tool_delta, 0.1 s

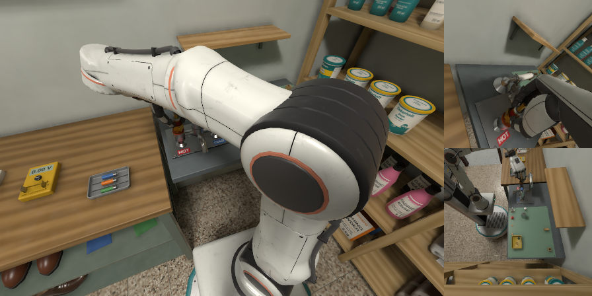R -166 421 504, 4 100 6, 58 -7 81, 19, tips 21 48 176, 34 89 178, 9 88 178, -14 61 80, -31 59 72. Base. Head -17 49. Camera 1416, 0 75 66, 100 0 0

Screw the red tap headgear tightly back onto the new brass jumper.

R500500500500500500501t500499500i500499500m500499500r500500500l501500500 B500500500
